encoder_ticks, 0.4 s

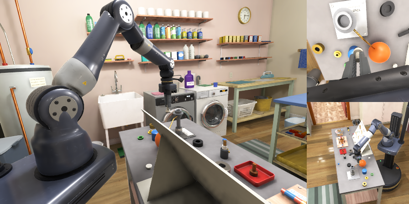R joints 16 47 68 0 65 -160, 576 -146 1008, -1 1 -100, -59 -81 0, 10. Torso joints 578. Base. Camera -183 -409 1216, 88 41 -23, 41 -91 -7
2228,2585,2822,2050,2791,229,10,578,0,0,2048

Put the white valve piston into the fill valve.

2245,2701,2586,2046,2905,230,0,578,0,0,2048
